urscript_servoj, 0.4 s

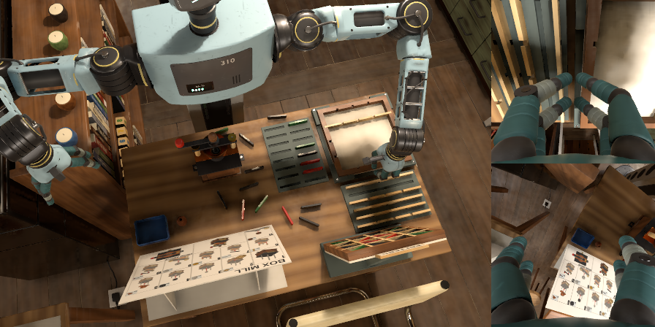R joints 97 102 -65 129 -70 115 91, 286 -393 354, 0 0 -100, -50 87 0, 112, tips 19 -66 131, 19 66 131, -19 66 131, -19 -66 131. L joints 54 91 -80 107 82 -65 18, 360 454 64, -1 1 -100, -100 1 1, 4, tips 19 11 131, 19 -9 130, -19 -10 130, -19 9 130. Torso joints 750. Base. Camera 686 -37 1232, -35 6 -93, 23 97 -2
servoj([1.6884, 1.7804, -1.1379, 2.2461, -1.2272, 2.0048, 1.5874]) # right
rq_move(0) # right
set_thumb([0.019, -0.066, 0.131]) # right
set_index([0.019, 0.066, 0.131]) # right
set_middle([-0.019, 0.066, 0.131]) # right
set_ring([-0.019, -0.066, 0.131]) # right
servoj([0.9381, 1.5856, -1.4027, 1.8691, 1.4296, -1.1329, 0.3118]) # left
rq_move(247) # left
set_thumb([0.019, 0.011, 0.131]) # left
set_index([0.019, -0.009, 0.130]) # left
set_middle([-0.019, -0.010, 0.130]) # left
set_ring([-0.019, 0.009, 0.130]) # left
set_torso([0.750])
set_base([0.000, 0.000, 0.0000])

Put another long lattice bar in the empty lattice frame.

servoj([1.6897, 1.7844, -1.1368, 2.2490, -1.2247, 2.0060, 1.5870]) # right
servoj([1.0278, 1.3188, -1.4240, 1.5566, 1.4361, -1.1913, 0.2472]) # left
rq_move(236) # left
set_thumb([0.019, 0.013, 0.132]) # left
set_index([0.019, -0.012, 0.131]) # left
set_middle([-0.019, -0.012, 0.131]) # left
set_ring([-0.019, 0.012, 0.132]) # left
set_base([0.000, 0.000, 0.0001])
